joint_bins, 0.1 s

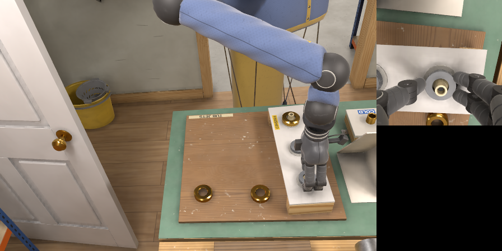R joints -66 135 57 89 -75 17 155, 833 -417 980, 0 0 -100, 91 -41 0, 42, tips 0 -32 177, 15 31 178, -15 33 178. Torso joints 677. Base. Camera 1328 -889 1880, -68 19 -71, 39 91 -13

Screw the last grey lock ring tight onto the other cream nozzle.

129 129 125 128 130 129 126 45 128 126 129 128 129 128 128 129 128 128 128 128 128
